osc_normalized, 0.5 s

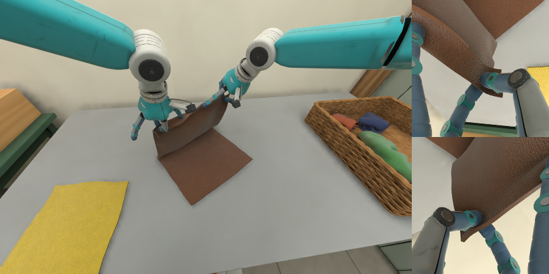R 616 -128 212, 48 29 -83, 70 44 56, 0, tips 0 -6 120, 84 0 118, 0 4 118, -75 0 122. L 504 91 195, 24 16 -96, -81 -51 -29, 0, tips 0 8 120, 76 0 122, 0 -5 118, -76 0 122. Base. Head -7 46. Camera 156 -10 491, 69 -8 -72, -12 -99 0

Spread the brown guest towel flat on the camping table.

[-0.196, -0.125, -0.154, 0.011, -0.015, 0.000, 1.00, 0.000, 0.000, 0.000, 0.000, 0.000, 0.000, 0.000, 0.000, 0.000, 0.000, 0.000, 0.000, -0.171, -0.110, -0.141, -0.093, 0.162, -0.003, 1.00, 0.000, 0.000, 0.000, 0.000, 0.000, 0.000, 0.000, 0.000, 0.000, 0.000, 0.000, 0.000, 0.000, 0.000, 0.000, 0.000, 0.000]
